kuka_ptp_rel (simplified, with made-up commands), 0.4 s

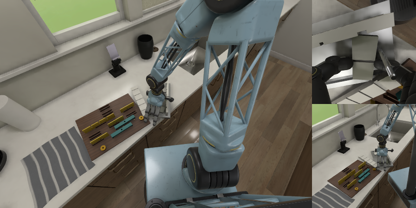R joints 2 23 23 137 -23 23 -111, 466 142 939, 0 0 -100, -89 47 0, 40, tips 0 -33 158, 30 113 166, 0 30 160, -30 113 166. Torso joints 538. Camera 10 196 1677, 55 -6 -83, -11 -99 0

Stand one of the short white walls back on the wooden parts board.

PTP_REL {A1 0.48, A2 -0.53, A3 0.55, A4 -0.02, A5 0.50, A6 0.53, A7 -0.44}
GRIP(24.0)
SET_index({index_x 0.0, index_y -10.1, index_z 5.8})
SET_ring({ring_x 0.0, ring_y -9.9, ring_z 5.7})
